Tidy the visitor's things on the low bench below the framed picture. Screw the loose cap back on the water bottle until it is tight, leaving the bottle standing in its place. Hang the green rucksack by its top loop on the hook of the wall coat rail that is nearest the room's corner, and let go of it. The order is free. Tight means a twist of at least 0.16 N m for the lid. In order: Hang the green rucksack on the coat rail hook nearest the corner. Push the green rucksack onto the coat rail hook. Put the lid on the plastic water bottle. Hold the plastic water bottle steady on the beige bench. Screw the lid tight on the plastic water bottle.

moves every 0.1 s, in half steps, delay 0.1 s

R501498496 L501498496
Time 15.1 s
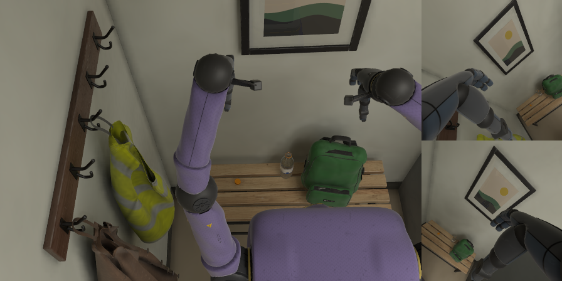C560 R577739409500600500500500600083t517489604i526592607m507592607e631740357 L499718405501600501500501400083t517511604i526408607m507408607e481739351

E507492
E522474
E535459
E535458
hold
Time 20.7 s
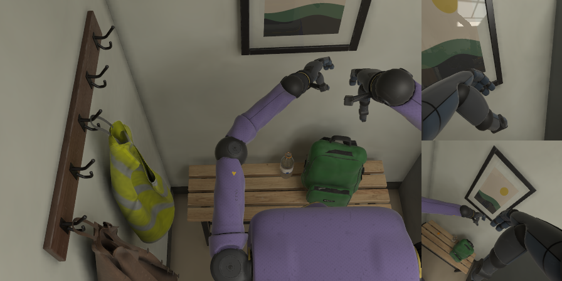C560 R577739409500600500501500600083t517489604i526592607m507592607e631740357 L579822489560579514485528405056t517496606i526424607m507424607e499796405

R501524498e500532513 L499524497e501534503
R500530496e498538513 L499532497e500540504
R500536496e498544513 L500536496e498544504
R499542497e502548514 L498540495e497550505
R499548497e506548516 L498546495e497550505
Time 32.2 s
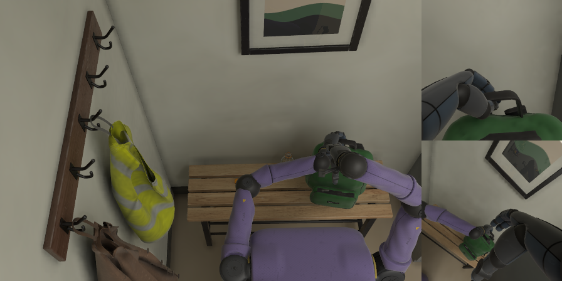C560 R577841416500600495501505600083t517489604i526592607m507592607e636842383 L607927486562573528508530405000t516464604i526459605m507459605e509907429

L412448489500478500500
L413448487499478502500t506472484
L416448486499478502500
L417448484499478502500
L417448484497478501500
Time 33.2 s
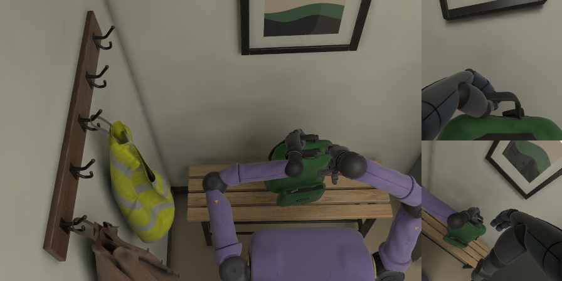C560 R577842416500600495501505600083t517489604i526592607m507592607e636842383 L565906480547573550543530415000t516464604i526460605m507459605e480894426

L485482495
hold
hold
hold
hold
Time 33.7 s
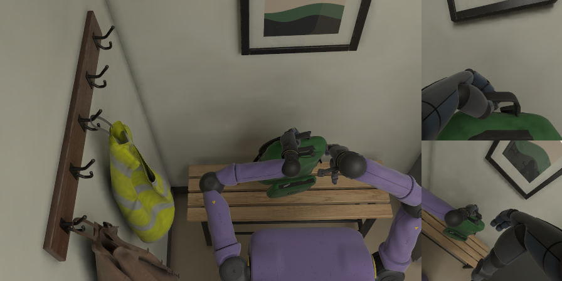C560 R577842416500600495501505600083t517489604i526592607m507592607e636842383 L561904480545573551546530416000t516464604i526460605m507460605e478893425

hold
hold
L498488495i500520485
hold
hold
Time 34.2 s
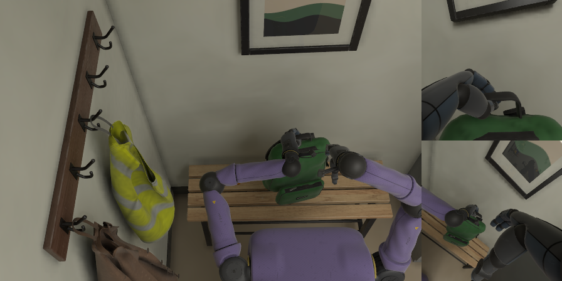C560 R577842416500600495501505600083t517489604i526592607m507592607e636842383 L561904480546573551546529416000t516464604i526460605m507460605e478893425

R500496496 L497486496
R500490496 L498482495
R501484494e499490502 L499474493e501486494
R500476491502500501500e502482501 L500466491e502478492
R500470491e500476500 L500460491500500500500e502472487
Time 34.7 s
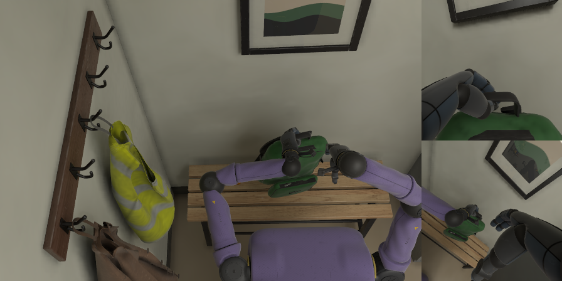C560 R577840416500600495501505600083t517489604i526592607m507592607e635841382 L561903480545573551546529416000t516464604i526460605m507460605e478891425

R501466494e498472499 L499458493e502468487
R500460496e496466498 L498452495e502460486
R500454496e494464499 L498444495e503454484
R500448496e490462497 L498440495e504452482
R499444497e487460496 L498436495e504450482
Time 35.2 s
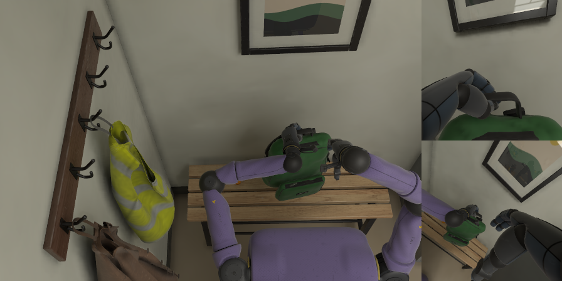C560 R577830415500600496501504600083t517489604i526592607m507592607e635832380 L561892479546573551546530416000t516464604i526460605m507460605e479882421

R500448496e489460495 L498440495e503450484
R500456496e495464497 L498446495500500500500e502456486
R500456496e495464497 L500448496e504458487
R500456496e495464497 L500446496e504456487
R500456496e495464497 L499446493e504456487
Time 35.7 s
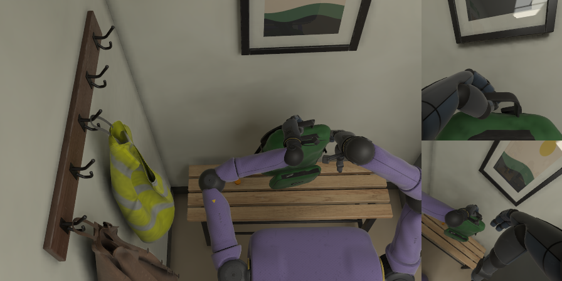C560 R577817415500600496501504600083t517489604i526592607m507592607e632821378 L561879479545573551546530417000t516464604i526460605m507460605e480869416

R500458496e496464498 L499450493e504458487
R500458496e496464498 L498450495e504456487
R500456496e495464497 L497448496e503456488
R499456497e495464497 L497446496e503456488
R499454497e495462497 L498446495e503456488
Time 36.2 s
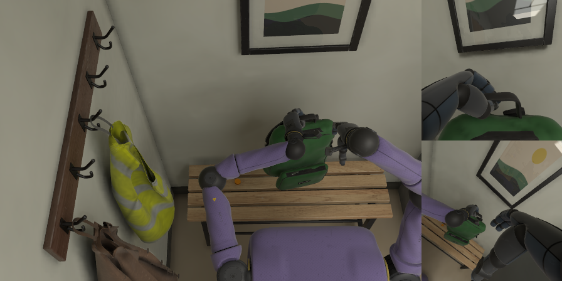C560 R577806415500600496501504600083t517489604i526592607m507592607e631810376 L561868479546573551546530416000t516464604i526460605m507460605e481857413

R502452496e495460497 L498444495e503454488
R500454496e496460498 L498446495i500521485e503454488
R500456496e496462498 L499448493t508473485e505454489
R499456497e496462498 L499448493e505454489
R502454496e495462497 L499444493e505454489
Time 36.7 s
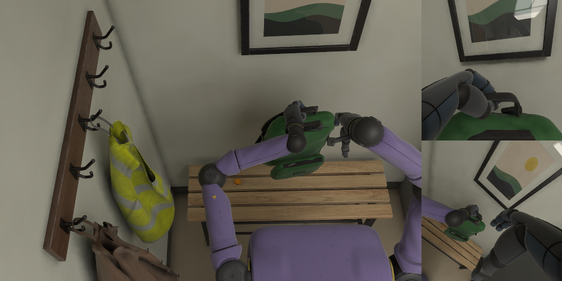C560 R577794415500600496501504600083t517489604i526592607m507592607e630799374 L561856479545573551546530417000t516464604i526460605m507460605e482845410

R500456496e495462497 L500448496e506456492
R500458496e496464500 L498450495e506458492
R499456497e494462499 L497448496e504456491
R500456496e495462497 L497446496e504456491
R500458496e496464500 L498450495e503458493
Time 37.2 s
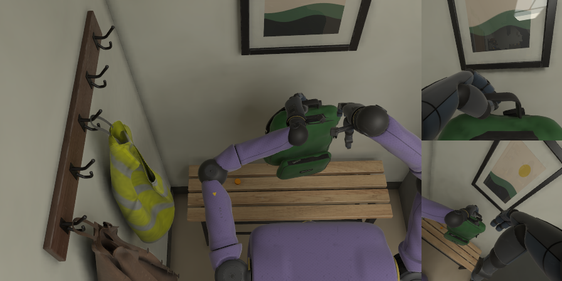C560 R577782415500600496501504600083t517489604i526592607m507592607e629788373 L561844479546573551546530416000t517464604i526460605m507460605e483834407

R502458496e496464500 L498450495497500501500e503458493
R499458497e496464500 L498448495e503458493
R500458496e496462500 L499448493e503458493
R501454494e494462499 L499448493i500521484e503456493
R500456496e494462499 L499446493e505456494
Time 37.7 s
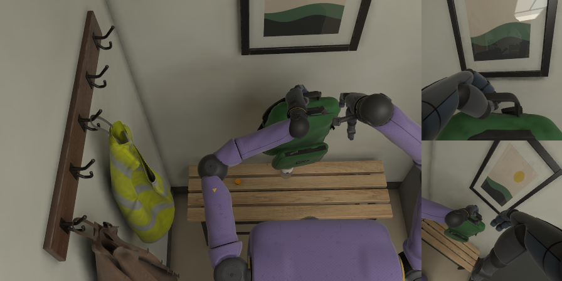C560 R577771416500600496501504600083t517489604i526592607m507592607e628777372 L561834480545573551546530416000t516464604i526460605m507460605e484823406

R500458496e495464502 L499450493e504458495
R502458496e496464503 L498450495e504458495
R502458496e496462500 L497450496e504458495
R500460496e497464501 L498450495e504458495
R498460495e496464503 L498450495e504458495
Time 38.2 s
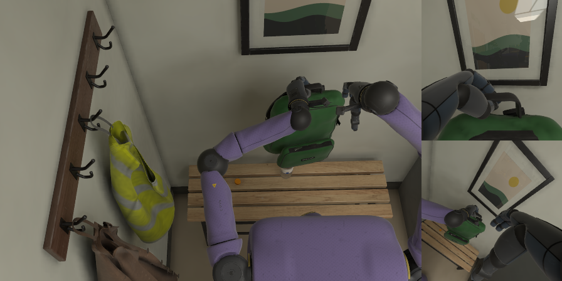C560 R577760416500600496501504600083t517489604i526592607m507592607e627766371 L561822480545573551546530416000t517464604i526460605m507460605e485812404

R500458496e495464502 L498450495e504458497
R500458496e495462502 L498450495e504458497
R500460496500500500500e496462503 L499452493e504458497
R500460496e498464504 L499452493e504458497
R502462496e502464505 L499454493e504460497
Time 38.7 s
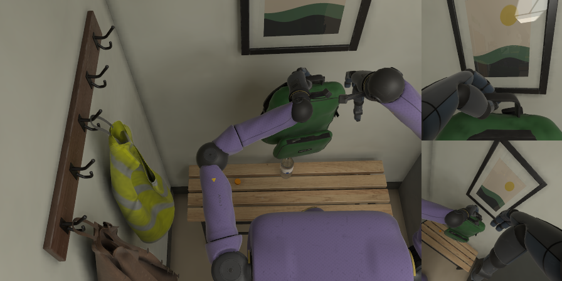C560 R577749416500600496501504600083t517489604i526592607m507592607e627756371 L561812480545573551546530416000t517464604i526460605m507460605e485801403

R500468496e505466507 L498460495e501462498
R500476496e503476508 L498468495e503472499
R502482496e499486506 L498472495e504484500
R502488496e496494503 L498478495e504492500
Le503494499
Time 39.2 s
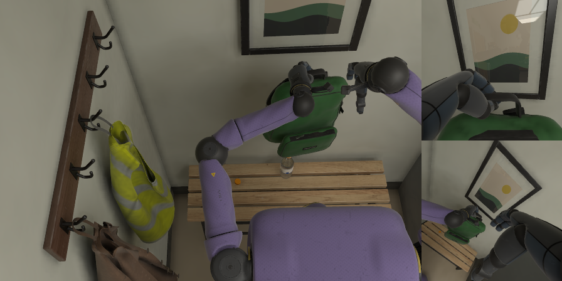C560 R577742416500600496501504600083t517489604i526592607m507592607e628748372 L561805480545573551546530416000t517464604i526460605m507460605e485793403

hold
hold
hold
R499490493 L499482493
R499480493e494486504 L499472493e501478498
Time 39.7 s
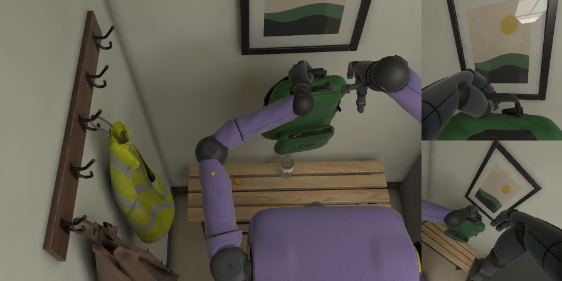C560 R577742417500600496501504600083t517489604i526592607m507592607e628747372 L561804480545573551546530416000t517464604i526460605m507460605e485793403

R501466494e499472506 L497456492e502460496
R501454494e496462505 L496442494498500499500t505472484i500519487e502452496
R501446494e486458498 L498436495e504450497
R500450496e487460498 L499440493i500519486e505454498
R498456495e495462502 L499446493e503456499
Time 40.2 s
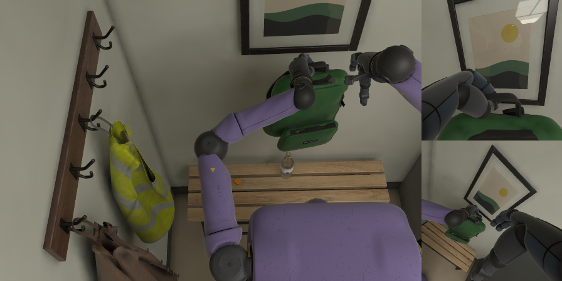C560 R577732416500600496501504600083t517489604i526592607m507592607e626739371 L561795480546573551546529416000t516464604i526460605m507460605e485783403

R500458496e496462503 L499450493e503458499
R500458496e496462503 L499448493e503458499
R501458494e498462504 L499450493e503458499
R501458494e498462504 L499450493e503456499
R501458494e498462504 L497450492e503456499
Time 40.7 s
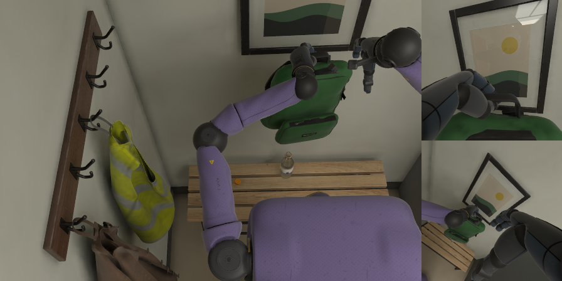C560 R577721416500600496501504600083t517489604i526592607m507592607e626728371 L561783480546573551546530416000t516464604i526460605m507460605e486772402

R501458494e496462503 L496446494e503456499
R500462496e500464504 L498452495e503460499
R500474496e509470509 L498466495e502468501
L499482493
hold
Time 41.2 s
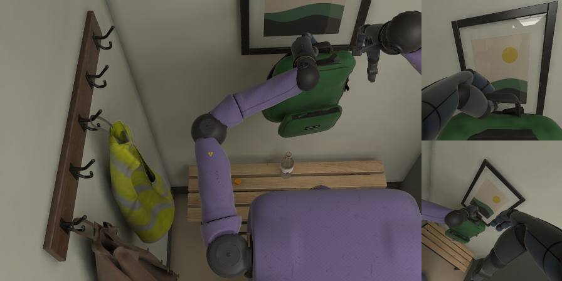C560 R577711416500600496501504600083t517489604i526592607m507592607e627718372 L561774480546573551546530416000t516464604i526460605m507460605e485762402

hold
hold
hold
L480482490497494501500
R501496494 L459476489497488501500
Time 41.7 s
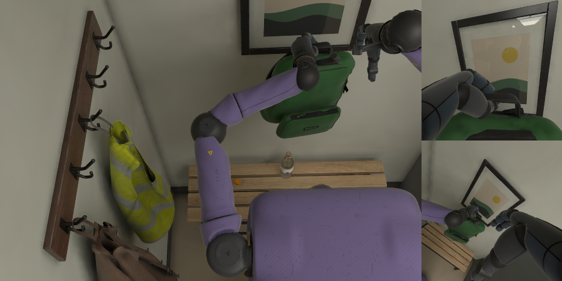C560 R577711417500600496501504600083t517489604i526592607m507592607e627717372 L561774480546573551546530416000t516464604i526460605m507460605e485761402

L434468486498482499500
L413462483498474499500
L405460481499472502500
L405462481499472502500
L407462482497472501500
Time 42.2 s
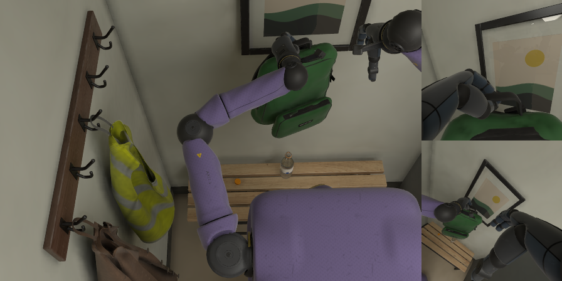C560 R577711416500600496501504600083t517489604i526592607m507592607e627717372 L543768478535573558561529426000t516463604i526460605m507460605e476758399

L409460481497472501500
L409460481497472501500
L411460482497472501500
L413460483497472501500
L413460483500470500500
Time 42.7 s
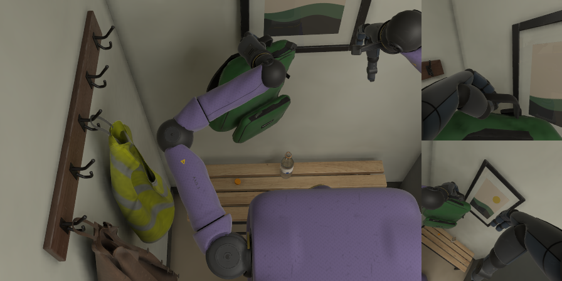C560 R576711416500600496501504600083t517489604i526592607m507592607e627717372 L516761475519573565578529445000t516463604i526460605m507460605e464754393

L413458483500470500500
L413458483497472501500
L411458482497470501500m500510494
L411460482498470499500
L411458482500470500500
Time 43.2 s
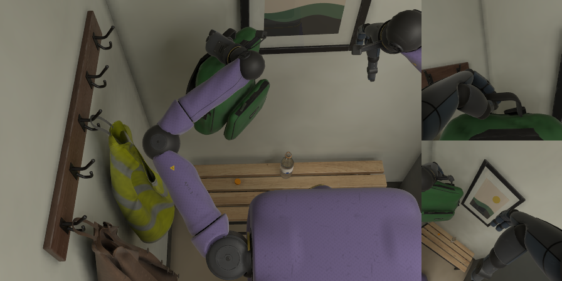C560 R577711417500600496501504600083t517489604i526592607m507592607e627717372 L491753472500573568590530468000t516463603i526460605m507460605e457751388

L414458481500472500500
L416458482500472500500e490478480
L417460484498472499500e493478481
L423464485498474499500t506473484e495488487
L426470487498478499500e495494491
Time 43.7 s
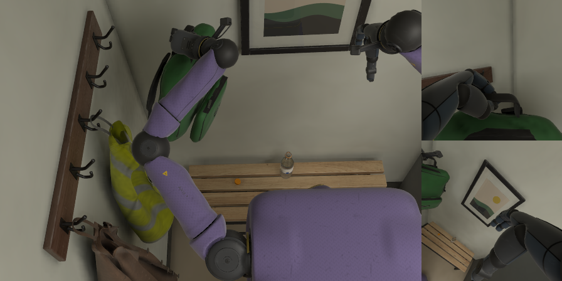C560 R576711416500600496501504600083t517489604i526592607m507592607e628717372 L465746469482573566595530493000t516463603i526460605m507460605e452747382

L429478490500480500500e494498490
L433480492500484500500t506473485e493502492
L446484492498488499500e495504496
L460486492498490499500e499500497
L475488492500494500500
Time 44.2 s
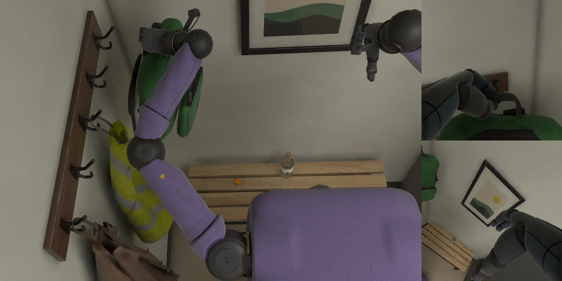C560 R576711417500600496501504600083t517489604i526592607m507592607e628717372 L445743468471574561595530509000t516463603i526460605m507460605e450748380

L486486493500496500500
L497486492
hold
hold
hold
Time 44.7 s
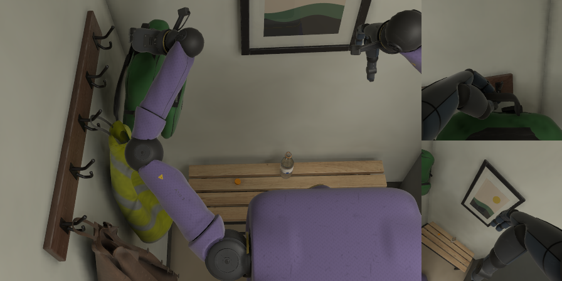C560 R576711416500600496501504600083t517489604i526592607m507592607e628717372 L440743468468573560594531513000t516463603i526460605m507460605e449748380

hold
L508488493502500496500
L509488491
hold
hold
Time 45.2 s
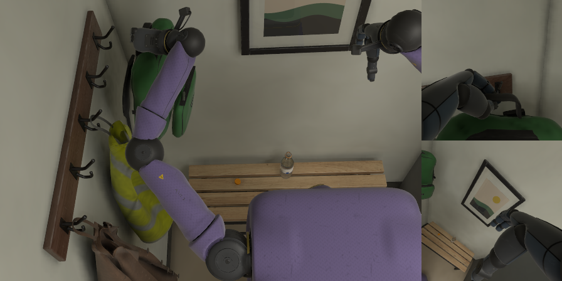C560 R576711417500600496501504600083t517489604i526592607m507592607e628717372 L441742468469573561595530513000t516463603i526460605m507460605e449748380

hold
hold
L495486496
L482486500
L468486502
